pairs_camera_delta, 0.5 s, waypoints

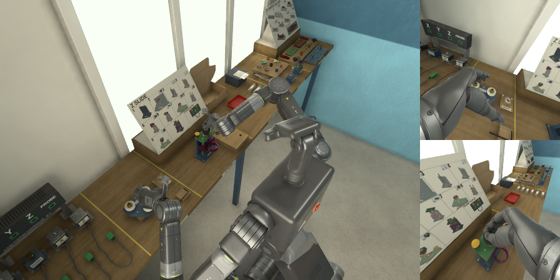R -24 -67 1313, -57 38 73, 33 -71 63, 0, tips 15 43 124, 23 51 125, 6 52 125, -10 40 66, -21 39 59. L -231 194 1082, 6 -14 99, 100 3 -5, 96, tips 15 12 123, 21 -106 124, 4 -106 125, -13 -107 122, -28 -104 102. Base. Camera 1145, -2 -67 -74

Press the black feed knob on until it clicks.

R: position x=+1 y=+10 z=+9 thumb thumb_x=+2 thumb_y=+16 thumb_z=-7 index index_x=-1 index_y=-8 index_z=-3 middle middle_x=-1 middle_y=-7 middle_z=-3 ring ring_x=+0 ring_y=+0 ring_z=-5 little little_x=+1 little_y=+1 little_z=-4 | L: position x=+0 y=+0 z=-1 rotation rx=+0.0 ry=-0.1 rz=+0.1 | base forward=+0 left=+0 turn_left=+0.0
